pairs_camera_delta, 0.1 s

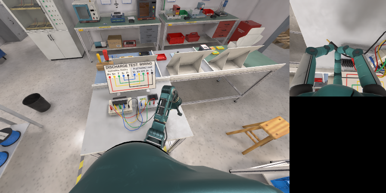R 183 84 790, -9 43 90, -98 -22 1, 6, tips 0 -20 152, 7 4 150, -5 3 150. Base. Camera 791, 0 -61 -79

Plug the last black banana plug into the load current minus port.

position x=-8 y=-12 z=+1 rotation rx=+2.8 ry=-4.7 rz=+7.9 grip=-6 index index_x=-7 index_y=-4 index_z=-5 middle middle_x=+7 middle_y=-4 middle_z=-4 | base forward=+0 left=+0 turn_left=+0.0
